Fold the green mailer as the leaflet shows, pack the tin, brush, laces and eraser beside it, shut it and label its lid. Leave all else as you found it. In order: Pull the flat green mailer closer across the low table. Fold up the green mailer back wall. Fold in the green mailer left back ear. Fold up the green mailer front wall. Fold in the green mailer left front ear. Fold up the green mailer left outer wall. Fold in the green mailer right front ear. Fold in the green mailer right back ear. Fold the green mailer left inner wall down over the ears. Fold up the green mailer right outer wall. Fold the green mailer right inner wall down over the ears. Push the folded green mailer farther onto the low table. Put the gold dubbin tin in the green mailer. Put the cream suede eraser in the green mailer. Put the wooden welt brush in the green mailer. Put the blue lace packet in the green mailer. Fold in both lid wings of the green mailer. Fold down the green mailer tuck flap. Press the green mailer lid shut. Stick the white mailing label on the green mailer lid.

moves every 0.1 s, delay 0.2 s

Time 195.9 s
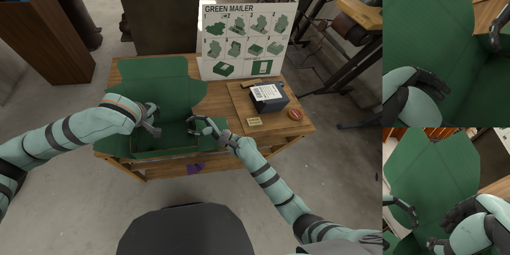C561 R498615314401507487486483597022t519525604i517560605m505560605e582618235 L466604314500600497477498403054t512494604i518427605m503427605e391578268 E492546

L471490492501518499500t501502500i500498500
L471493492501518499500t501503500i500497500m500497500
L471493492501518500500e478494470
L472493492501518500500t500503500i500497500m500497500e481494471
L472494492501518499500e483492472
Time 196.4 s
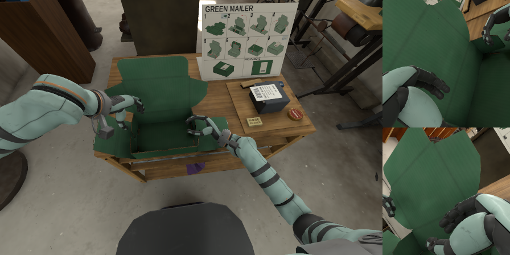C561 R498615314401507487486483597022t519525604i517560605m505560605e583618235 L451596310502600500446501416060t513497604i518424605m503424605e376573253 E492546

L471494493500517499500t500504500i500497500m500497500e486492475
L471493493501517500500t500503500
L471493492501518500500t500504500i500497500m500497500
L472494492501518500500t500502500
L472493493501518500500t500503500i500497500m500496500
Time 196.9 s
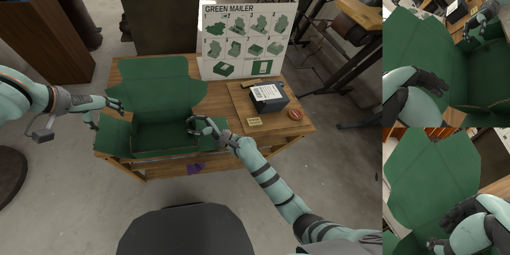C561 R498615314401507487486483598022t519525604i517560605m505560605e583618235 L434592306503600501419503441070t513502604i518420605m503420605e368568239 E492546

L471495493501518499500
L469502493501516498500t500502500i500498500e498504486
L466511494502512496500
L464524497503507492500i500499500
L465535499503502490500
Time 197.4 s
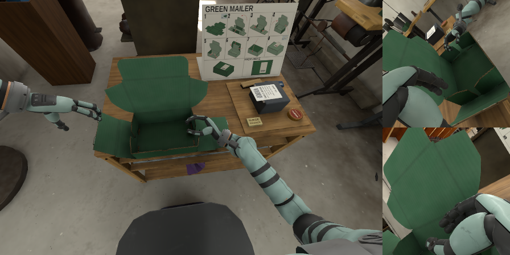C561 R498615314401507487486483597022t519525604i517560605m505560605e582618235 L419592302507600503406508466077t513505604i518416605m503416605e365568230 E492546

L470539500504500489500
L480538501504500488500
L500534502504500486500
L519527504505500485500
L529511505505500486500
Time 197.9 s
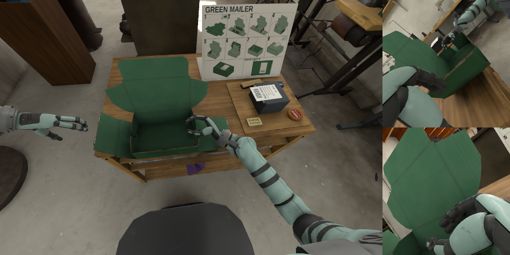C561 R498615314401507487486483597022t519525604i517560605m505560605e583618235 L406612303533594510411534471077t513506604i518415605m503416605e371584223 E492546

L532495505504500488500
L532488505503500492500
L532486505501500496500
L532485504500500498500
L532486504
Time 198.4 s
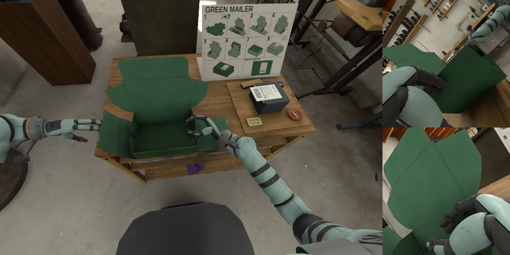C561 R498615314401507487486483597022t519525604i517560605m505560605e583618235 L421612306549586516418552474077t513506604i518415605m503416605e378594224 E492546

L533490504
L534495505e511511511
L533504505
L530512504
L525515503
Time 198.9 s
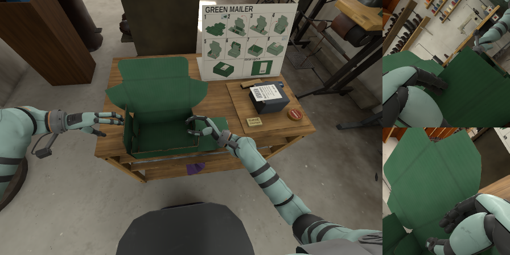C561 R498616314401507487486483597024t517523604i517560605m505560605e582619235 L439607308550585516419553474077t513506604i518416606m503416605e383598230 E492546

L520514502
L512509501
Lm501498500
Li500499499
hold
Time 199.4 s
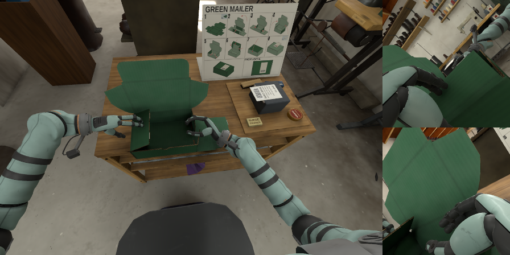C561 R498616314401507487486483597025t517523604i517560605m505560605e582619235 L449613309551585516419553474077t513506604i518416606m503417605e388603231 E492546

L501500500t500497500i500502500m500502500
L503503502500502501500t500494501i500504501
L505506503500504502500t500487502i500509502m500505501
L505507503499504502500t501478501i500515502m500509501
L505506503499504502500t501477499i499516501m500509500
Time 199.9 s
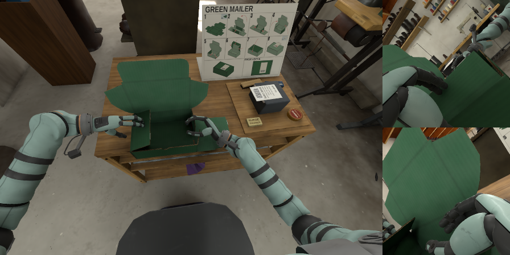C561 R498616314401507487486483598025t517523604i517560605m505560605e582619235 L450615310550585515418552477069t513500605i518419606m504417605e388603233 E492546

L505506503499504503500t501478497i499517500m500509499
Rt496500500i500497500m498498500 L505506502499503504500t500486497
R500504500500500502500t496505499i500494500m499497500 L505507501499503506500t501486496i500514497m500510499
R501504501501500502500t497513497i500491499m499495499 L506508501499503507500t501492498i500507498m500505500
R502504502501500502500t498521493i500487496m499493498 L506510501501503509500t500499500i500499500m500499500
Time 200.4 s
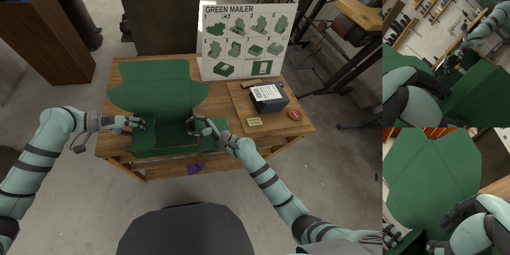C561 R498616314401507487486482597023t517523604i517559605m505559605e582619235 L452618311546588510414547481040t513483605i517433607m504429605e389601238 E492546

R501504503501500502500t498522491i500486495m499492497 L505512501502503511500t500498502i500500501m500499501
R501503502t497510496i500493498m499495499 L503511500503504510500t500499501i500499501m500498500
Rt496499500i500498500m499499500 L501509499504503509500t500496500i500503500m500502500
Rt495494502i499500500m499501501 L500508499504502508500t500495500m500503500
Rt495492503i500501501 L499507499504501506500t500498499i501504499m500502500
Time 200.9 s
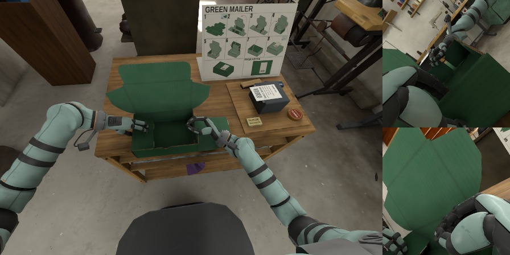C561 R498616314401506488487480597000t518540600i518548603m504550603e579620234 L452623311531594511406532488039t513484605i517433606m504431605e388600241 E492546

Rt495491503i500502501m499502502 L499506499503500505500m500505500
Rt495491502i500503501m499503501 L498506499503499505500t500493498i501506499m500501500
Rt496492502i500503501 L498505498503499505500t501483496i500513498m500504499
Rt496492502i500503501 L498504498t502474491i499519495m500507498
L497503499502500502500t503473489i499519494m500508498
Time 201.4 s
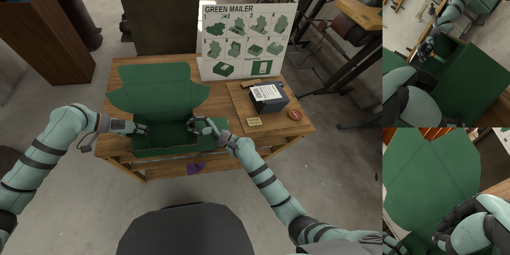C561 R498616315401506487486480597006t517533602i517551605m504552604e580619234 L450626311520596518403522490027t513477604i518438605m504436605e387600239 E492546

Rt496493501m499502501 L498502499t504474489i500518494m500507498
Ri500501500 L497503499502500500500t504477490i500520494
L497504499502500499500
Ri500501500 L496504499502500499500
L496504499502500499500
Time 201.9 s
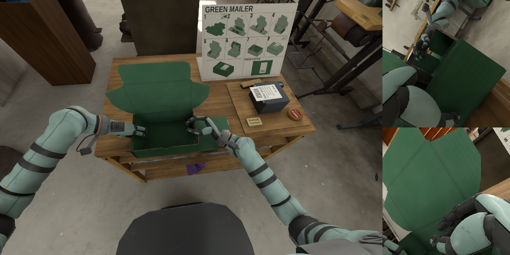C561 R498616315401506487486480597011t517530603i518554605m504553605e579619235 L449627311520596521403522491018t513470602i518440605m504440604e387601237 E492546

Rt495494501 L496504499t503480491i499522493m500507498
L497504499501500501500
L497503500500500502500
L497502500
L497500500
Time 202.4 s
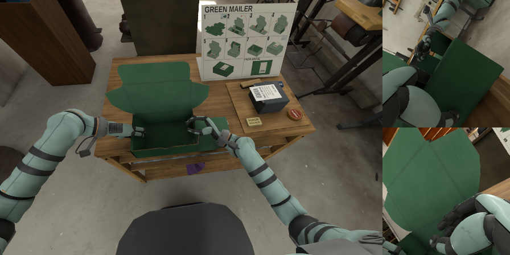C561 R498616315401506487486480597012t517530604i518554605m504554605e579619235 L448627311520595523403523491018t512469602i516439605m503439604e387601236 E492546

L497499500
hold
hold
L498498500
L498497500
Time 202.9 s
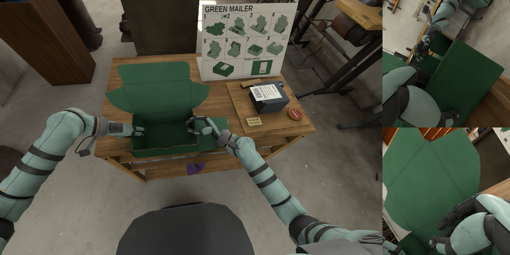C561 R498616315401506487486480597012t517529604i518554605m504554605e580619234 L448627310520595523403522491018t512469602i516439605m503439604e387601236 E492546

hold
hold
hold
L498497500
L498496500t503481492i501522493m500508498
L498496500
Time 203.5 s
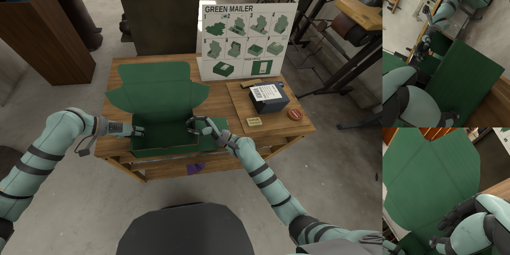C561 R498616315401506487486480597012t517529604i518554605m504554605e580619234 L448626310520595523403522491018t512470602i516440605m503439604e387600236 E492546

hold
hold
hold
L498497499
L498496499
hold
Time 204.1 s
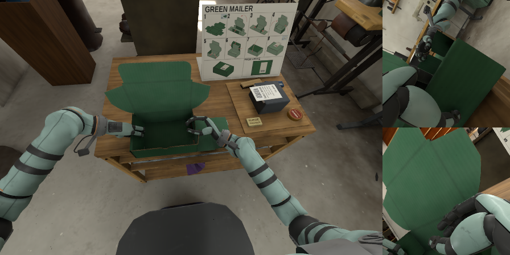C561 R498616315401506487486480597012t517529604i518554605m504554605e580619234 L448625310520595523403522491018t513470603i518440605m503440604e386600237 E492546

hold
L498498500
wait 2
L501500500500500502500
L504503501500500505500t502483493i499517495m501506497
L505503501499500507500t501487495i499513496m500504498
L506503501497499509500t500491497i499508498m500501499e503498513
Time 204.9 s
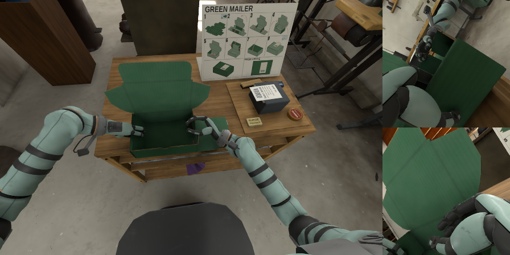C561 R498616315401506487486480597013t517529604i518554605m504554605e580619234 L449626311516596523402519491018t513472603i518442605m503442604e387599238 E492546

L506502501496498511500t500495499i500502500m500499501
L506503501496498511500t500498499i501498500m500498501
L505504501497498508500t500498499i501497501m500497501
L503503501499499505500t500500501i499498501m500500502
L501501500500500501500t500501501i499498501m500503502
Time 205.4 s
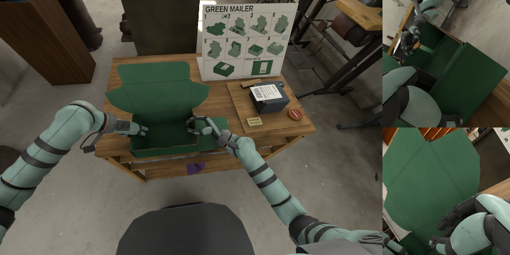C561 R498616315401506487486480597013t517529604i518554605m504554605e580619235 L450627311500598518401502488024t513478604i519442604m503441604e387597245 E492546

L498500500500501497500
L496500499501501493500t501493498i500504499m500501499
L495500499502501490500t502481494i500512497m500504497
L495499499502502490500t503472489i499518494m500508496
L495499499503502491500t503473488i499520493m500511496
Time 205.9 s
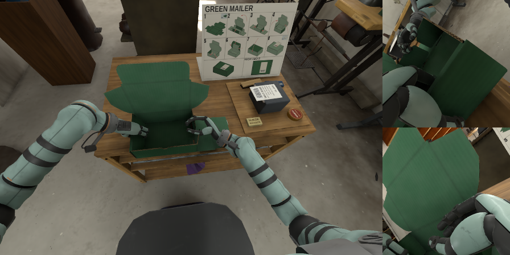C561 R498616314401506487486480597013t517529604i518554605m504554605e580619234 L449628311506598519401509489022t513475604i518440605m503440605e387598241 E492546

L496499499503501492500t503475489i499521493
L496498499503501494500t503478490m501512496
Lt503479491
L500499499501500499500i500518493m501510496
Lt503480492i500517494
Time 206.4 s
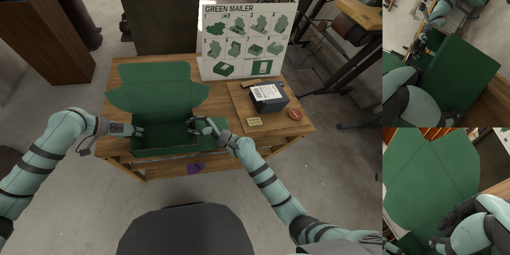C561 R498616314401506487486480597013t517529604i518554605m504554605e580619234 L448628310519596523403521492010t513468602i517445604m504445604e387600237 E492546

Lt503480491i500513495m500505498
hold
hold
L502500500507501500500t502484493i498509496m500504499
L503501499513501501500t502487495i498507498m500502500
L503501499516500501500t501490496i499505498m500501500
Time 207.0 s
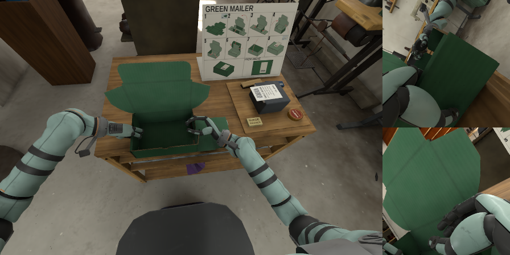C561 R498616314401506487486480597013t517529604i518554605m504554605e580619234 L448628310519595524403521492004t513467602i519450603m504449603e387601235 E492546

L502501498517500500500t501491497i500504499e513516477
L502503498516501500500t500492497i500503499m499500500
L502506498514501501500t500492497i500502499
L502509498509501502500m500499500
L501511499t499491497
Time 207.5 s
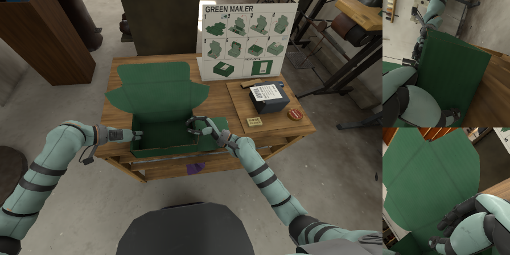C561 R498616315401506487486480597013t517528604i518554605m504554605e580619235 L448628311518585550402521499007t515469603i518450603m503449604e392608225 E492546

L501512499t499492498i500502500
L502512499505501501500
Li500501500
L501512499m500499500
hold
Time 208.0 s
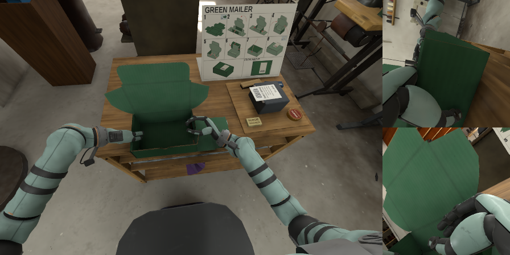C561 R498616315401506487486480597013t517528604i518554605m504554605e580620235 L448628311518585550402522498008t515470604i518450604m504448604e391608226 E492546

Lt499492497
hold
L501511499t499494498
L501505499t500498500i500501500
L501499499t500501500i500499500m500499500
L502495500504500502500t500501500i500498500m500498500
L501490500500499502500t499499500i500499500m500499500
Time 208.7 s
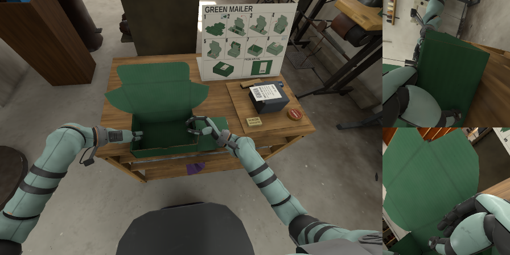C561 R498616315401506487486480597014t518528604i518554605m504554605e580619235 L448628311518585550402521499010t515471604i518449604m504447604e391607226 E492546

R500501499t495495500i500501500m500502500 L501482500495498502500t499500500m500499500
R500499499i500502500 L501475501491497504500t500502500i500498500m500498500e488485522
R500498499t496490500i500506500m499507500 L501471502488496505500t499508500i500494501m500495501
R500496499500500501500t496494501i500502500m499503500 L501470502485496505500t499506500i500497501m500498501
R501495498t496488501i500506500m499508500 L503473502485496505500t499509500i500494501m500495501
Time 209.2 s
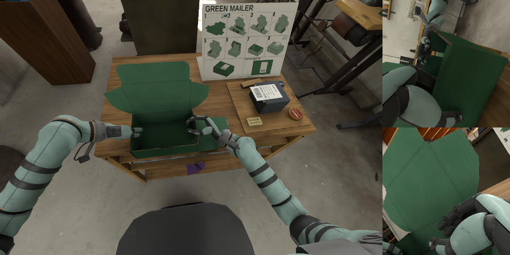C561 R498615314401506487486480597019t516525604i518557605m504556605e581619234 L448617310510592539401514492017t514474604i518446604m504444604e386600234 E492546

R501494499t497493500i500502500m500503500 L506480502487495504500t499504500i500497500m500498500
R501494499t499492500i500507500m500507500 L510489501490495502500t499507500i500492500m500494500
R501494499t500499500i500502500m500501500 L513496501492496502500t499502500i500497500m500498500
R501494499t501495500i500507500m500505500 L514499502493496502500t500507500i500493500m500493500
R501494500t501499500i500502500m500502500 L514500502494496501500t500502500i500498500m500497500
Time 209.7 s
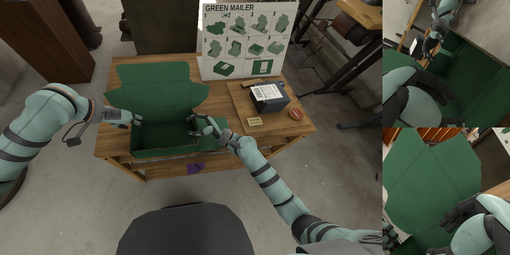C561 R498613314401506487486480597037t512514604i518563605m503564605e582618234 L451609311501598519402505482032t513483604i518438605m504438605e383588249 E492546

R501495500t501493500i500507500m500507500 L514500502494496501500t500507500i500493500m500493500
R502495499t500498500i500502500m500502500 L514500502493496501500t500502500i500498500m500498500
R506495497500501500500t500494500i500507500m500506500 L514500502493497501500t500507500i500493500m500493500
R512497494501502501500t500498500i500502500m500502500 L514502502494497501500t500502500i500498500m500498500
R527501488501505501500t500493500i500507500m500507500 L514507501495497501500t500507500i500493500m500494500e513506509
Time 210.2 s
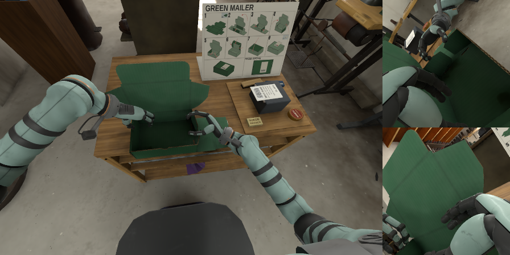C561 R499610314401505487486480597047t513509605i518569605m503569605e584617234 L459610312498600506403499474044t513489604i518432605m504432605e387586258 E492546

R541504481501507501500t500497500i500502500m500502500 L513514501496497501500t500502500i500498500m500499500
R547507478502508502500t500494500i500506500m500506500 L511524501t500507500i500494500m500494500
R547509477502509502500t500497500i500503500m500503500 L509532501t500502500i500499500m500498500
R539514471502509502500t500496500i500504500m500504500 L506534501500500500500t500506500i500495500m500494500
R528521465502509502500 L505531501
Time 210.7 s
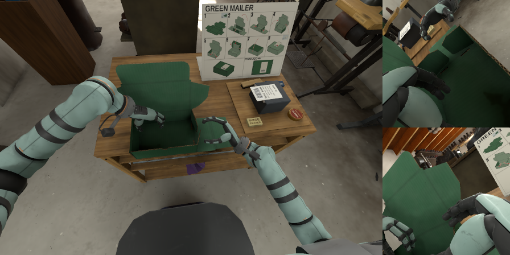C561 R520613305400504501500477597063t513502605i518577606m503577605e586615212 L466620313496600499405496470059t513497604i518425605m504425605e394592260 E492546

R514527461502509502500 L503524500
R503529461502508502500 L501518499
R499525467501506501500 L500511499m500499501
R498520477501504501500 L499510499i500498500m500498501
R499511489
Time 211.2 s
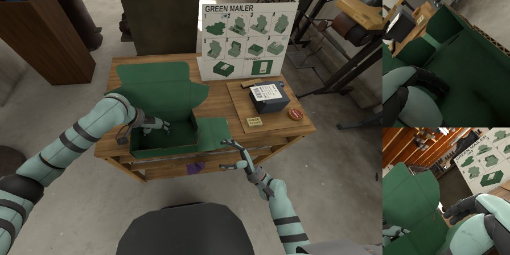C561 R528625288401501516515474595067t513499605i518579606m503579605e569611190 L467630315498600499405497470066t513501604i518422605m503422604e397597258 E492546

R500503497500500500500
Lm501497502
hold
Li500497500
Lm500496502
R501499501 Lm500495502
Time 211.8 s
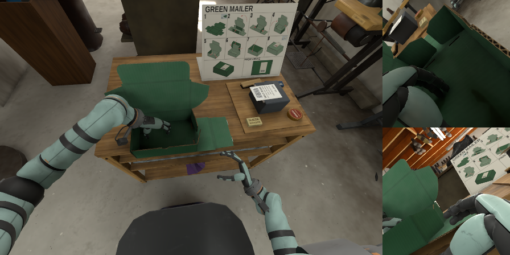C561 R528629284402500518518474595067t513499605i518579606m503579605e567610188 L468630315499600500405499470066t513501604i518422605m503422604e397598257 E492546

Li500496500
R501499501
Lm501494502
hold
Li499496499
R500496504497498497500e515498502 Li499495499
R498492510492495492500e536496507 Lm500494502
R497490513490493489500t500501500m501499500e549494515 Li500499500m500493503
R497489514489493488500t500506500i500496500m501497500 Li500503500
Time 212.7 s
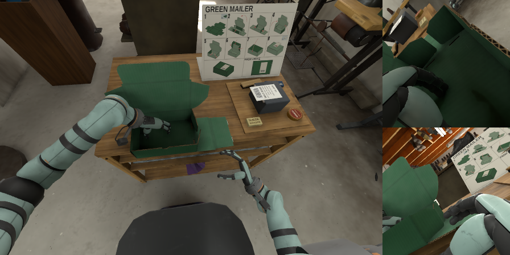C561 R527628286401507514513478597067t513499605i518579606m503579605e574609190 L468631315499600501405499470068t513501604i517417605m504422604e397598257 E492546

R497488515489493487500t500501500i499500500m500499500 Lm500492503
R496488515489492487500t500506500i500496500m500497500 Lm500491502
R496489514489492488500t500499500i500500499m499500500e567468563 Lm500490502
R497488514490492488500m500501500e549468562
R489490515491493489500i500501500m500501500e519489547 Lm500489502
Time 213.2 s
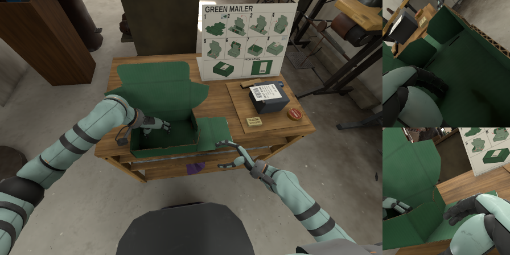C561 R525623294406533493493500600060t513503605i518576605m503576605e609599213 L467631315499600501405499470067t513501604i517420605m504423605e397598257 E492546

R477497517493496491500e489516532
R467501515496498495500t500502500i500497501m500499500e472531522 Lm500488502
R462501510t500507500i500494500m500497500
R465501505501500501500t500503500i500496500m500496500 Lm500488502
R472500501502500501500t500508500i500495500m500496500 Lm500487502
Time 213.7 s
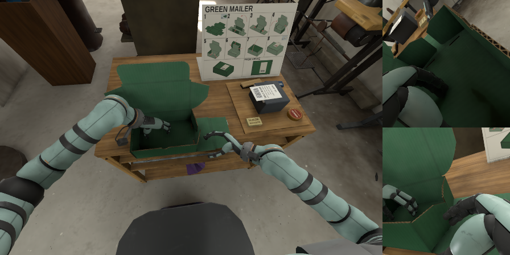C561 R511622300410541485487509599058t513504605i517574606m503576605e604606230 L467630315499600501405499470067t513501604i517420605m504422605e397598257 E492546

R480500499502500501500t501516498i500490499m500493499
R487501499502500500500t502527495i500483498m500490498 Lm499486502
R491500499502500500500i500484497m500489498
R493500499502500500500t499490501i500504501m500499501
R494500499t499487503i500507502m500500502
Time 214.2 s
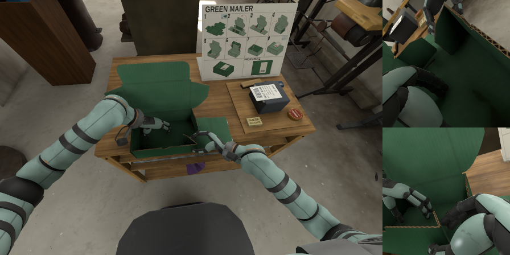C561 R501622300410541486487505599023t513526602i517558604m503564603e594613230 L467630315499600501405499470067t513501604i517420605m504422605e397598257 E492546

R493500499501500501500t499486502i500508501 Lm500486501
R494500498502500501500t500499500i500499500m500501500 Lm500485501
R495500497502500500500t501509499i500494499m500499499
R496500496502500500500t501511499
R496500496i500495499m500498500 Lm499484501
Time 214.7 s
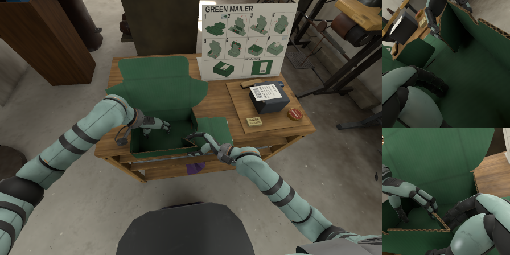C561 R498623299410541488487502599036t513516604i517564605m503565605e591615229 L467630315499600501405499470067t513501604i517420605m504422605e397598257 E492546

R496500497501500500500m500498500
Rt500503499i500496500m500498500
R505498500t500501500i500498500 Lm499484500
R515496502t500498500i500500501
R522495503t499492501i500504500m500501500 Lm499484500
